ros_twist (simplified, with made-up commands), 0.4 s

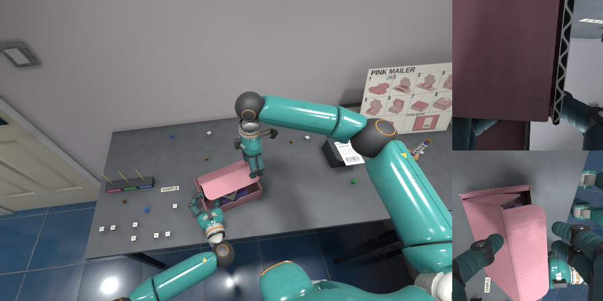R 488 -70 229, -13 1 -99, -99 2 13, 51, tips 0 -35 145, 12 34 146, -12 34 147. L 523 104 92, 99 0 -13, 0 100 1, 0, tips 0 9 129, 12 -5 130, -12 -6 130. Base. Camera 166 102 848, 54 -16 -83, -35 -93 -5

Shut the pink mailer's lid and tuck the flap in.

right_twist: {linear: {x: 0.014, y: 0.234, z: -0.016}, angular: {x: 0.00, y: 0.04, z: 0.01}}
right_gripper: {position: 0.052}
right_thumb: {thumb_x: 0.000, thumb_y: 0.000, thumb_z: 0.000}
right_index: {index_x: 0.000, index_y: 0.000, index_z: 0.000}
right_middle: {middle_x: 0.000, middle_y: 0.000, middle_z: 0.000}
left_twist: {linear: {x: 0.000, y: 0.000, z: 0.000}, angular: {x: 0.00, y: 0.00, z: 0.00}}
left_gripper: {position: 0.000}
left_thumb: {thumb_x: 0.000, thumb_y: 0.000, thumb_z: 0.000}
left_index: {index_x: 0.000, index_y: 0.000, index_z: 0.000}
left_middle: {middle_x: 0.000, middle_y: 0.000, middle_z: 0.000}
cmd_vel: {linear: {x: 0.000, y: 0.000}, angular: {z: 0.000}}
